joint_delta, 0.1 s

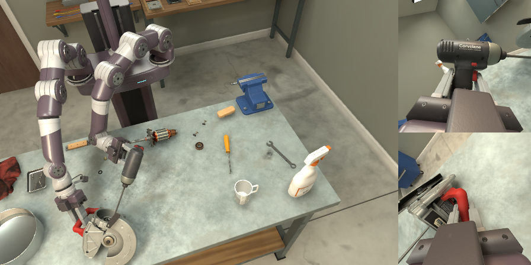R joints 14 49 50 34 49 19 -31, 674 -283 967, 59 11 -80, -32 -88 -35, 22. L joints -50 71 20 62 84 -92 -77, 544 -36 1071, 80 59 8, 43 -49 -76, 51. Torso joints 838. Base. Camera 1210 42 2007, -60 16 -78, 30 95 -3

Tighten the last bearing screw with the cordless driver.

R500502498500498503501478 L500504497495497499498491 B500500500
